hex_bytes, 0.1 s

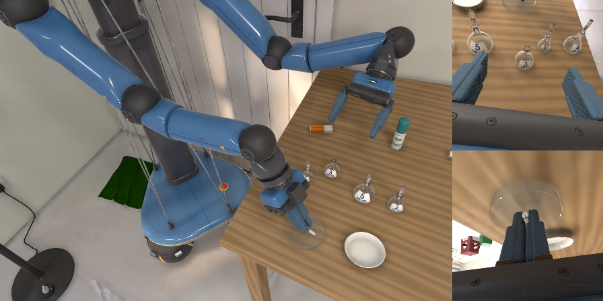R 71 660 366, 36 87 -34, 68 0 73, 6. L 223 582 580, -56 55 -62, -75 0 66, 94. Camera 693, -11 73 67, 99 15 0

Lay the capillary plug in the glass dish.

8197FF81F800800800FFF800800800800800800000
